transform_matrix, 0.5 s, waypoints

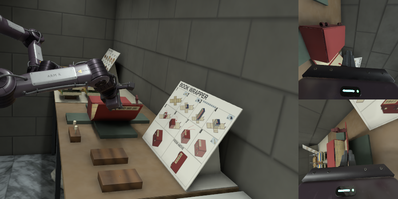R 662 -163 145, 51 61 -60, -1 -70 -72, 2. L 572 70 184, 96 -10 -26, 25 -3 97, 0. Base. Camera 364 -1248 457, 36 90 -24, 93 -34 11
right matrix: 0.861 -0.015 0.508 0.662 -0.374 -0.695 0.614 -0.163 0.344 -0.719 -0.604 0.145; gripper: 0.002
left matrix: 0.106 0.254 0.961 0.572 0.994 -0.032 -0.101 0.070 0.005 0.967 -0.256 0.184; gripper: 0.000
base: 0.000 0.000 0.000

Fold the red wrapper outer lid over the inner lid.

right matrix: 0.865 -0.010 0.501 0.663 -0.213 -0.912 0.350 -0.093 0.453 -0.410 -0.791 0.205; gripper: 0.000
